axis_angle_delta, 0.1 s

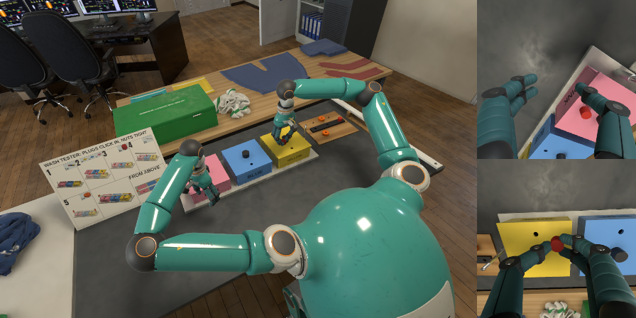R 501 -60 166, -1 0 -100, 1 100 0, 9, tips 0 -15 144, 12 13 146, -12 10 146. L 425 331 126, 0 0 -100, 91 42 0, 59, tips 0 38 146, 12 -37 147, -12 -38 147. Base. Camera -131 398 850, 66 -25 -71, -44 -89 -9

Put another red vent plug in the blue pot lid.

right position: 0.2 4.0 -0.2; rotation: 0.86 -0.48 0.18 0.2; gripper: 0.0; thumb: 0.0 2.2 -1.1; index: 0.0 -2.3 -1.2; middle: 0.0 -1.5 -0.7
left position: 0.0 0.0 0.0; gripper: 5.9; thumb: 0.0 0.0 0.0; index: 0.0 0.0 0.0; middle: 0.0 0.0 0.0
